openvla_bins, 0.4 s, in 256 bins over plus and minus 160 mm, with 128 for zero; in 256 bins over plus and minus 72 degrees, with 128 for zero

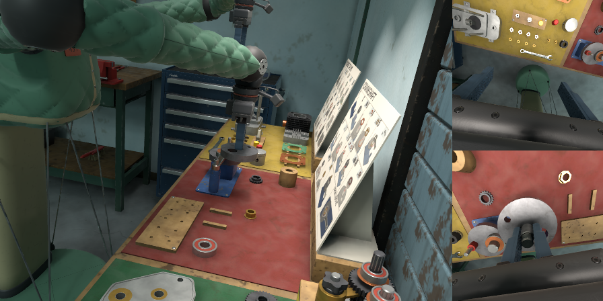R 36 -19 1007, -10 94 34, -15 32 -94, 20. L 47 -367 1330, -11 93 35, -19 32 -93, 110. Base. Camera 475, 11 -93 -35

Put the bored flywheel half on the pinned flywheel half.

116 94 182 133 88 114 0 128 128 129 128 128 128 255 128 128 128
